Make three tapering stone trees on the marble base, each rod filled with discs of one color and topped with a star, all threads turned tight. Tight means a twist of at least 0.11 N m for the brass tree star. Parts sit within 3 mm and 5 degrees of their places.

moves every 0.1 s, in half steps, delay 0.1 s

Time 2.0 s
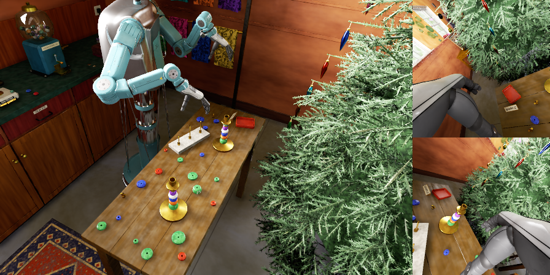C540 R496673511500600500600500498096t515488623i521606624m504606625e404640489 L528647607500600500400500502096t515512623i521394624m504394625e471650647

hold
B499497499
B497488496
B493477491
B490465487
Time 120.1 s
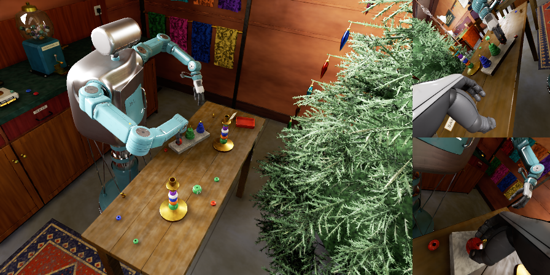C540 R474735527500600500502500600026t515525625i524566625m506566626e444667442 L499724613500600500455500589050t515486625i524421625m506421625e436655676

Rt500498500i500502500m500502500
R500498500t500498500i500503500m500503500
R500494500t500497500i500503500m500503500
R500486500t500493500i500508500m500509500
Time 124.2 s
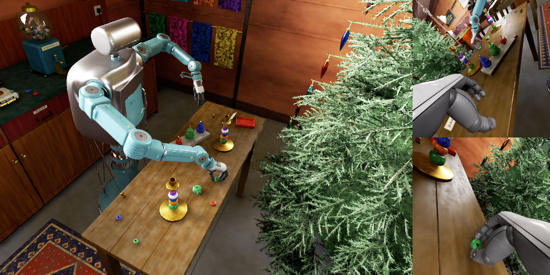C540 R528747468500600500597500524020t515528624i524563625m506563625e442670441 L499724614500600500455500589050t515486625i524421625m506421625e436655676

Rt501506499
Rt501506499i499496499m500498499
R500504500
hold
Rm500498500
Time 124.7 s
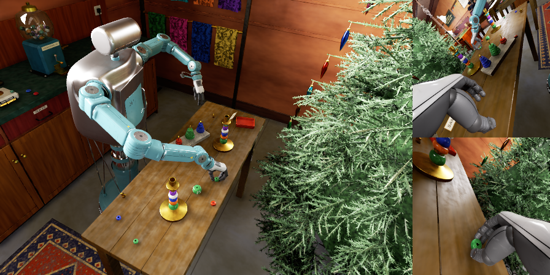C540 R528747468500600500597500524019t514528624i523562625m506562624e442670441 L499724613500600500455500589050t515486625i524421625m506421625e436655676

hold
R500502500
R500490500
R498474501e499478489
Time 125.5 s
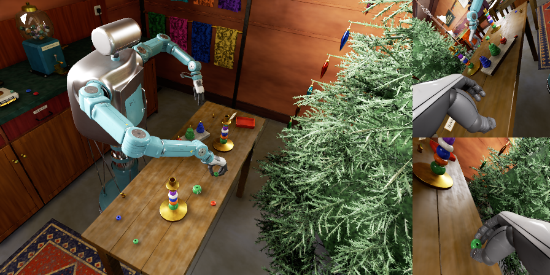C540 R525736473500600499597500524019t515528624i524562625m506562624e440662436 L499724613500600500455500589050t515486625i524421625m506421625e436655676

R443454611t501506499
R441454612m500498500e512482510
R441454612e521478521
R441454612i499496500
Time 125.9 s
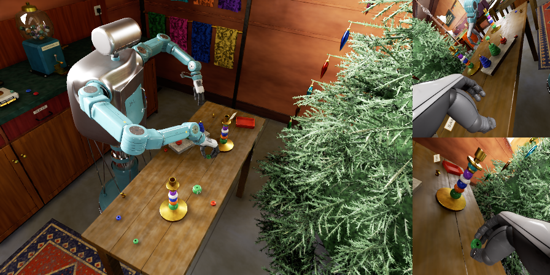C540 R513726496501600499597500524019t515529624i524563625m507562625e442659438 L499724613500600500455500589050t515486625i524421625m506421625e436655676

R442454613i499496499
R444454612
R443454611
R444456608e540480563
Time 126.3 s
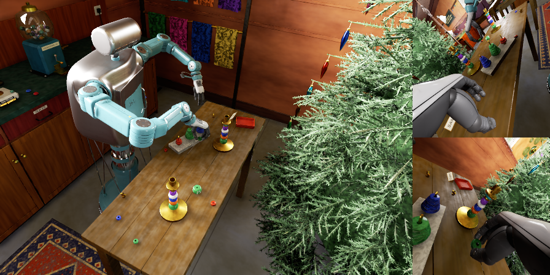C540 R501716519500600499597500524018t515529624i524562625m507562625e450656448 L499724613500600500455500589050t515486625i524421625m506421625e436655676

R449460596e536478565
R457468579e529484564
R472484552e518494540
R486500527503500501500t501505499e508500521
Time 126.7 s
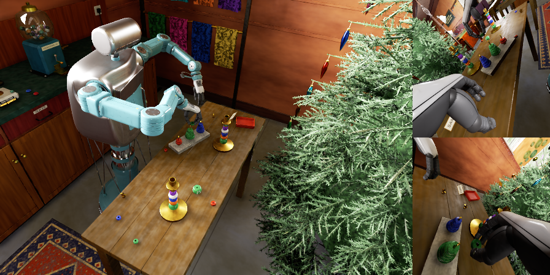C540 R491708538500600499597500524018t515529624i524562625m507562625e456653461 L499724614500600500455500589050t515486625i524421625m506421625e436655676

R496508511t501504499i500497499m500499499
R498504505
hold
hold
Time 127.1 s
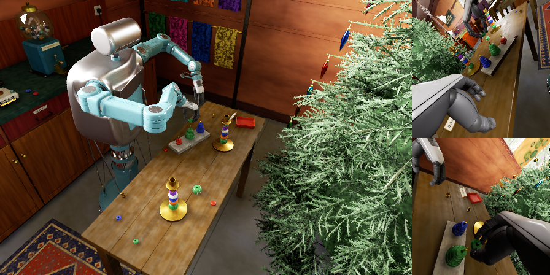C540 R490709541500600500597500523019t515528624i524562625m507562625e457653462 L499724613500600500455500589050t515486625i524421625m506421625e436655676

hold
R500512500
R501524502
R501530502
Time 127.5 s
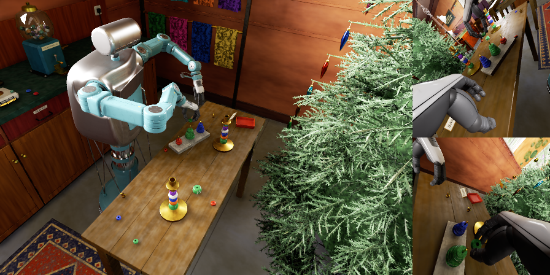C540 R490711541500600500597500524019t515528624i524562625m507562624e457655462 L499724613500600500455500589050t515486625i524421625m506421625e436655676

R501528502
R500520500
R500514500
R500514500
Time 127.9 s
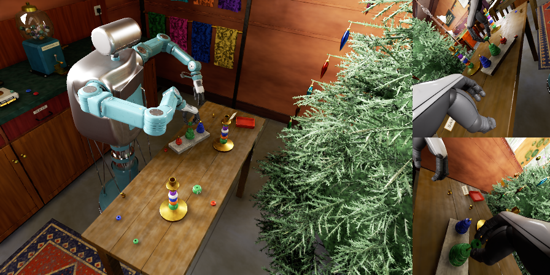C540 R490716541500600500597500524019t515528624i524562625m507562624e457658462 L499724613500600500455500589050t515486625i524421625m506421625e436655676

R500514500
R500508500
hold
hold
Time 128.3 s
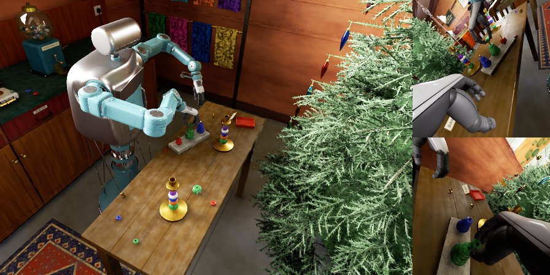C540 R490718541500600500597500523019t515528624i524562625m507562624e456659462 L499724613500600500455500589050t515486625i524421625m506421625e436655676

R500512500
R500524500
R500528500
R500522500
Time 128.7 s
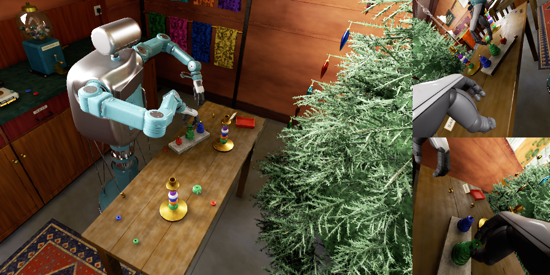C540 R490722541500600500597500524019t515528624i524562625m507562624e456662463 L499724613500600500455500589050t515486625i524421625m506421625e436655676

R500514500
R500508500
R500504500
R500502500
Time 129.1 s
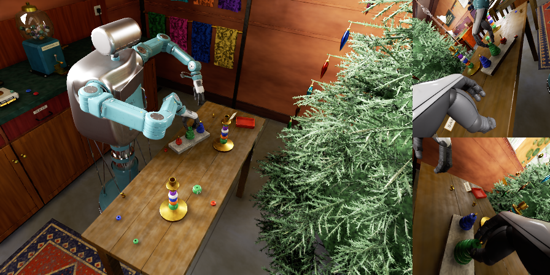C540 R490724541500600500597500524019t515528624i524562625m507562624e456663463 L499724613500600500455500589050t515486625i524421625m506421625e436655676

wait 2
Rt500502500i500499500
R500500500t500499500i500499500m500500501
Ri500501500m500501500
R500498500t500498500i500502500m500502500
Rt500498500i500503500m500503500
R502494499t500497500i500503500m500504500
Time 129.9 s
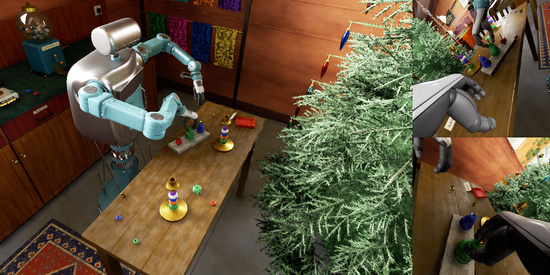C540 R490724541500600500597500524024t515526624i524565625m507564625e456663463 L499724613500600500455500589050t515486625i524421625m506421625e436655676

R502484499t500492500i500509500m500510500e503484501
R501472497t500488500i500514500m500515500
R505456479500506500500t500489500i500514500m500514501
R514452455500516500500
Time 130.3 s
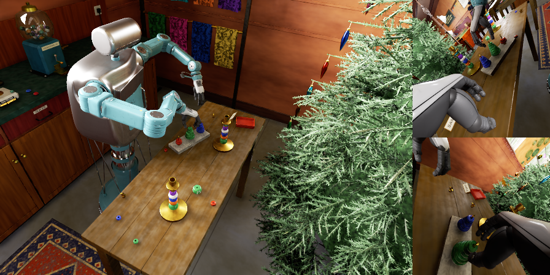C540 R490718539500600500598500522047t515516624i524577625m507578625e456659461 L499724614500600500455500589050t515486625i524421625m506421625e436655676

R525476419500528500500m500504500
R533508390500538500500e472498438
R537524372498544501500e465504435
R539526371498544501500e464506440
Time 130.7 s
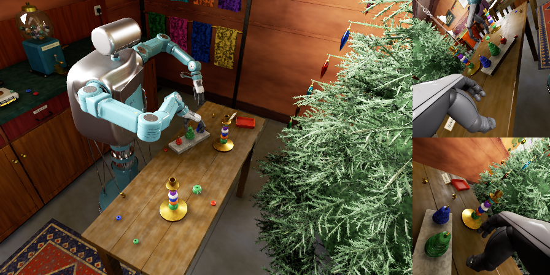C540 R498718515500600500600500493054t515512624i524581625m507581625e451657449 L499724613500600500455500589050t515486625i524421625m506421625e436655676

R539528371500544500500e462510445
R539528371500544500500e463510452
R538526370500544500500e466508459
R537526372499544498500e470508466
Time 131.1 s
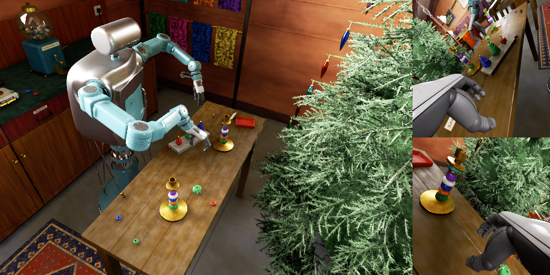C540 R505723491500600501594501465054t515512624i524581625m507581625e443659439 L499724613500600500455500589050t515486625i524421625m506421625e436655676

R537526372497544499500e476510474
R539524371498544501500e483510484
R539526371500544500500e485512487
R537526372499544498500e493510495
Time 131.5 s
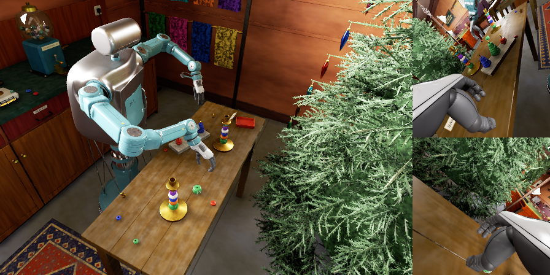C540 R513728464499600501578501437054t515512624i524581625m507581625e438661434 L499724613500600500455500589050t515486625i524421625m506421625e436655676

R537526372499544498500e502512504 L500502500
R539526376499542498500e509514513
R533528390500536500500e514516520
R527528411498530501500
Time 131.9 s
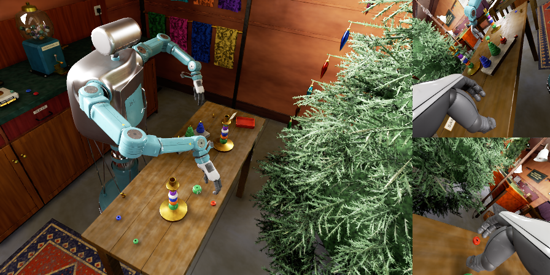C540 R521734438500600501555501417054t515512624i524581625m507581625e440664436 L499724614500600500455500589050t515486625i524421625m506421625e436655676

R516526447497520499500
R508524480
R504516498
R501510502
